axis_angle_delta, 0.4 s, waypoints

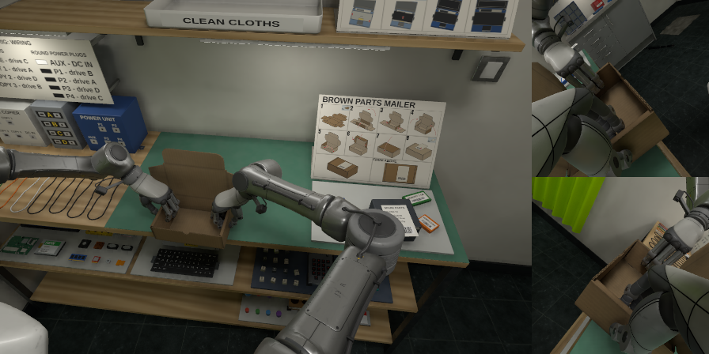R 634 -87 875, 0 2 -100, -9 100 2, 4, tips 18 45 131, 25 65 135, 6 64 134, -11 61 131. L 642 126 880, 0 -2 -100, 12 99 -2, 15, tips 17 -40 132, 24 -71 135, 7 -71 135, -11 -69 131. Base. Camera 54 -270 1661, 71 8 -70, 11 -99 0

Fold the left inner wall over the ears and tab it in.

right position: 0.0 0.1 -0.2; rotation: 0.16 -0.54 0.82 0.2; gripper: 0.0; thumb: 0.0 2.2 -1.0; index: -0.2 -1.4 -0.5; middle: 0.0 -0.5 -0.2; ring: -0.1 -0.3 -0.1
left position: 0.1 0.1 -0.1; rotation: -0.99 0.11 -0.04 4.2; gripper: 0.0; thumb: 0.5 -3.2 -1.7; index: -0.2 2.1 -0.7; middle: -0.1 1.1 -0.4; ring: 0.0 0.0 0.0
base: 0.0 0.0 0.0
